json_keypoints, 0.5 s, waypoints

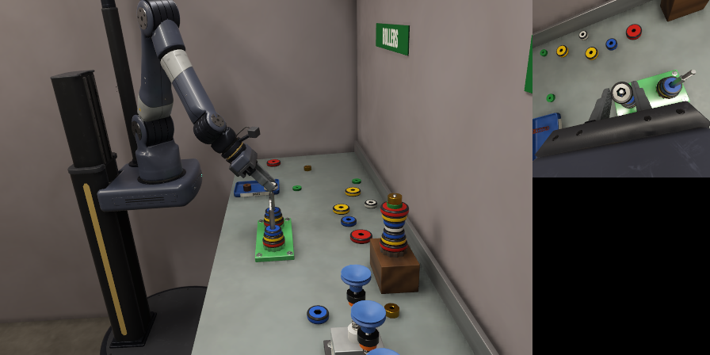R 437 -256 149, 65 0 -76, -1 -100 0, 37. Base. Camera 487 -1329 580, -5 93 -36, 100 2 -9
{"arm": {"points": [359.6, -255.6, 240.1, 437.5, -227.3, 148.7, 437.1, -284.8, 148.7]}, "base": [0.0, 0.0, 0.000]}

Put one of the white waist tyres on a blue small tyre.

{"arm": {"points": [360.2, -256.4, 184.3, 438.2, -231.9, 93.0, 437.8, -282.5, 93.0]}}
